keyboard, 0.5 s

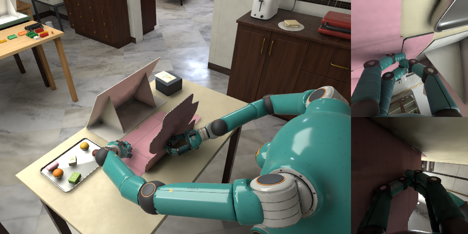R -27 819 763, -92 27 -27, 33 20 -92, 0, tips 0 0 142, 12 -2 144, -12 -2 144. L -222 870 831, 13 58 80, -82 -39 42, 0, tips 0 -12 136, 12 -15 141, -12 6 142. Base. Camera 897, 0 64 77, 100 -1 0

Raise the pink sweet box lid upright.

R> a30 w7 i12 q1 l10
